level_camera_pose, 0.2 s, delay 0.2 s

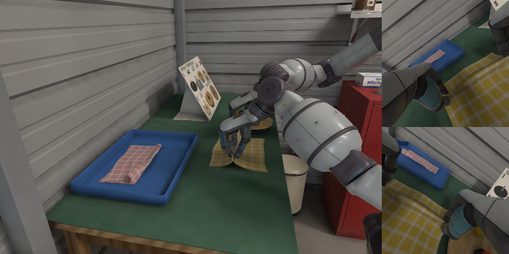R 191 421 983, 0 100 0, -96 0 28, 0, tips 22 47 152, 25 68 153, 9 56 79. L 133 422 770, 0 100 0, 96 0 -27, 0, tips 22 -47 153, 25 -67 154, 9 -56 79. Base. Camera 1290, -1 38 92, 100 3 0
R548605496500600500404500528000t500500500i500500500m500500500 L533605442500600500596500473000t500500500i500500500m500500500 B500500500

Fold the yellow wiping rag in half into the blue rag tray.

R547602496500600501404499528000t501506498i501494498 L533602442500600500596500473000t500491497i501508497
